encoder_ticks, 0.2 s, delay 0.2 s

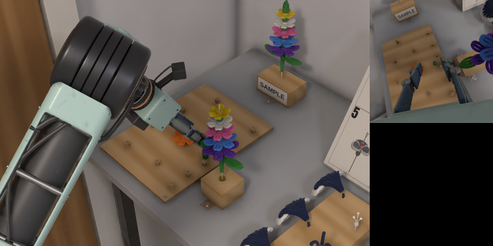R joints 22 44 45 104 92 -48 103, 654 14 80, 50 -29 -82, -48 -88 1, 53. Torso joints 307. Base. Camera -152 -437 919, 65 38 -66, 46 -89 -6
2299,2549,2555,3227,3098,1503,3220,53,307,0,0,2048

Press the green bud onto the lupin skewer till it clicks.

2297,2578,2531,3209,3065,1518,3239,53,307,0,0,2048
